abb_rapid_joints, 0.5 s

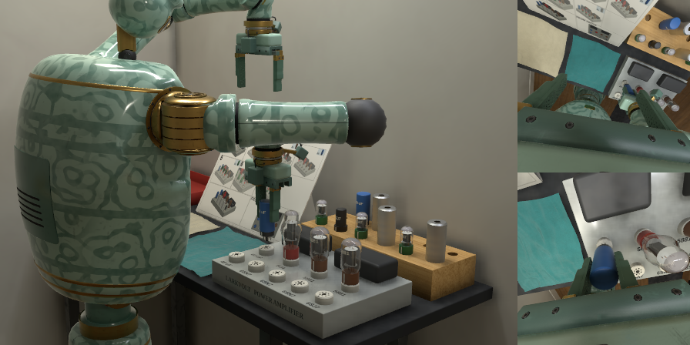R joints 98 40 -100 134 114 -100 125, 337 -132 147, 1 0 -100, 0 -100 0, 34. L joints 135 15 -99 85 164 -116 116, 443 34 414, 0 0 -100, 14 -99 0, 110. Torso joints 318. Base. Camera -636 -1342 624, 60 76 -24, 79 -62 0
T_ROB_R: MoveAbsJ [98.4,39.6,-100.0,133.6,113.9,-99.7,125.0], vmax, fine, tool0;
T_ROB_R: g_MoveTo 34.0;
T_ROB_L: MoveAbsJ [135.5,14.7,-98.9,85.0,164.3,-115.8,115.7], vmax, fine, tool0;
T_ROB_L: g_MoveTo 110.0;
Set_torso [317.8];
Set_base [0.0,0.0,0.0];

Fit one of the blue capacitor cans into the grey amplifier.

T_ROB_R: MoveAbsJ [93.3,39.7,-100.3,133.0,108.6,-99.7,125.0], vmax, fine, tool0;
T_ROB_R: g_MoveTo 26.1;
T_ROB_L: MoveAbsJ [135.2,14.7,-99.0,85.2,164.1,-115.6,115.6], vmax, fine, tool0;
Set_torso [319.0];
